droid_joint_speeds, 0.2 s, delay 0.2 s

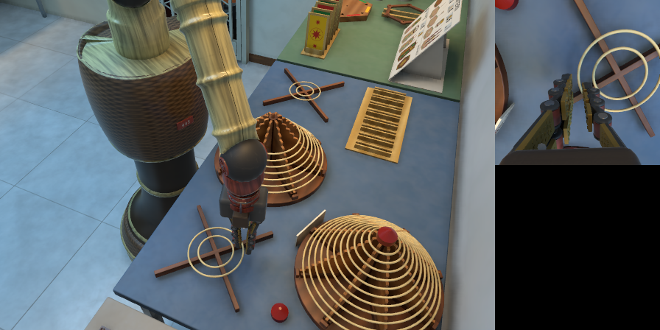R joints 14 36 31 78 0 35 37, 641 -150 72, -1 0 -100, -78 -63 1, 13. Torso joints 290. Base. Camera 987 -455 825, -50 46 -73, 67 74 0

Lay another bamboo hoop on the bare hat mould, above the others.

[0.00, 0.01, 0.00, 0.00, 0.00, 0.00, 0.00, 0.90, 0.000, 0.000, 0.000, 0.00]
